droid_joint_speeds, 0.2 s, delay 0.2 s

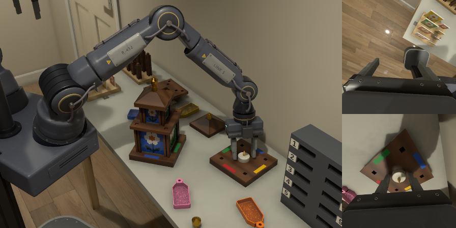R joints 24 56 -40 71 9 46 -91, 402 -602 41, -15 -14 -98, 67 -74 0, 52. L joints 6 8 -10 93 -19 74 -12, 401 382 334, 0 0 -100, 0 -100 0, 110. Torso joints 579. Base. Camera -543 -1024 885, 66 50 -56, 58 -81 -4

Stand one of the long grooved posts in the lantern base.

[-0.31, -0.43, -0.13, 0.54, -0.17, -0.07, 0.05, 0.53, 0.00, 0.00, 0.00, 0.00, 0.00, 0.00, 0.00, 0.00, -0.001, 0.000, 0.000, 0.00]
